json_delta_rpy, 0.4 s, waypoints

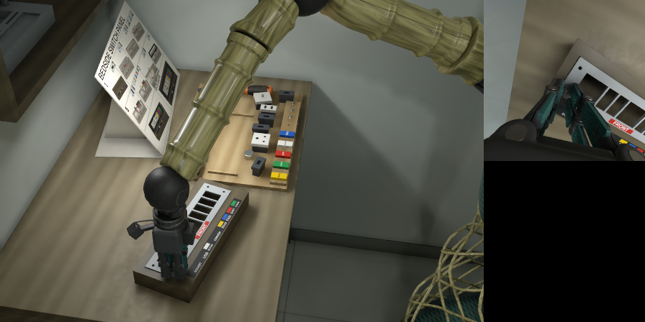R 881 -179 846, 1 0 -100, -49 -87 -1, 16. Base. Camera 1052 649 1868, -28 -70 -65, -93 36 0

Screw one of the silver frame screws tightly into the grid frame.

{"arm": {"position": {"x": 0.2, "y": -0.3, "z": -0.4}, "grip": 0.00}}
